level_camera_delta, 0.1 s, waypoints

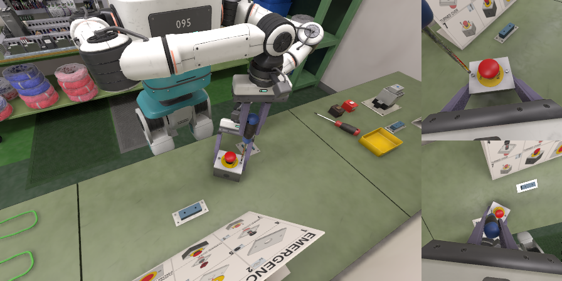R 126 395 383, 0 100 0, -100 0 -4, 35. L 91 607 405, -16 81 -57, -96 0 27, 101. Base. Camera 638, 2 76 65, 100 -3 0

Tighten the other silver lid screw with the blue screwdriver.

R499500500500448500465 L500499501500500500490 B500500500
